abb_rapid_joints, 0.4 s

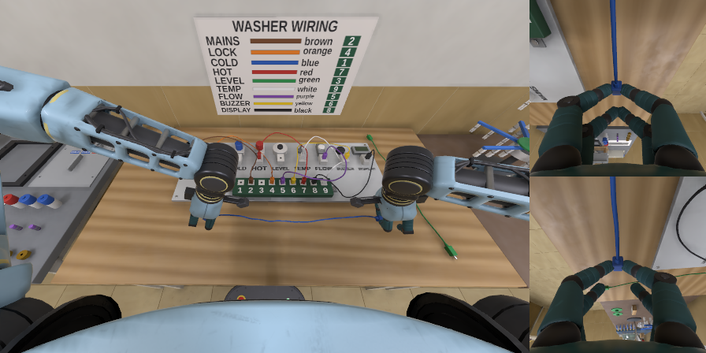R joints 117 78 -128 142 74 -99 67, 311 -335 114, 0 -39 -92, 100 -7 4, 8, tips 18 -12 131, 19 12 131, -19 27 131, -19 -26 131. L joints 120 28 -124 131 100 -82 91, 318 163 117, 1 39 -92, -100 2 0, 7, tips 19 10 130, 19 -14 130, -19 -4 130, -19 5 130. Torso joints 670. Base. Camera 125 -3 561, 58 0 -81, -1 -100 0
T_ROB_R: MoveAbsJ [117.0,78.4,-127.6,142.4,73.7,-99.4,67.5], vmax, fine, tool0;
T_ROB_R: g_MoveTo 7.7;
T_ROB_R: Set_thumb [18.5,-11.6,130.6];
T_ROB_R: Set_index [18.6,12.4,130.5];
T_ROB_R: Set_middle [-18.6,26.7,130.8];
T_ROB_R: Set_ring [-18.6,-26.4,130.8];
T_ROB_L: MoveAbsJ [119.9,28.3,-124.0,131.1,99.7,-82.2,91.4], vmax, fine, tool0;
T_ROB_L: g_MoveTo 7.2;
T_ROB_L: Set_thumb [18.6,9.8,130.1];
T_ROB_L: Set_index [18.6,-13.7,130.2];
T_ROB_L: Set_middle [-18.6,-4.1,130.2];
T_ROB_L: Set_ring [-18.6,5.5,130.1];
Set_torso [670.4];
Set_base [0.0,0.0,0.0];

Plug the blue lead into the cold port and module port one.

T_ROB_R: MoveAbsJ [123.9,98.4,-117.8,137.4,96.3,-87.5,49.9], vmax, fine, tool0;
T_ROB_R: g_MoveTo 0.0;
T_ROB_R: Set_thumb [19.1,4.8,123.2];
T_ROB_R: Set_index [18.6,-14.4,115.6];
T_ROB_R: Set_middle [-18.6,27.0,130.9];
T_ROB_R: Set_ring [-18.6,-26.0,130.6];
T_ROB_L: MoveAbsJ [123.1,65.2,-119.6,135.9,105.0,-70.8,65.0], vmax, fine, tool0;
T_ROB_L: g_MoveTo 0.0;
T_ROB_L: Set_thumb [18.6,-11.5,118.3];
T_ROB_L: Set_index [18.6,21.2,107.3];
T_ROB_L: Set_middle [-18.6,28.2,105.7];
T_ROB_L: Set_ring [-18.6,-25.7,106.7];
Set_base [-0.1,0.0,0.0];
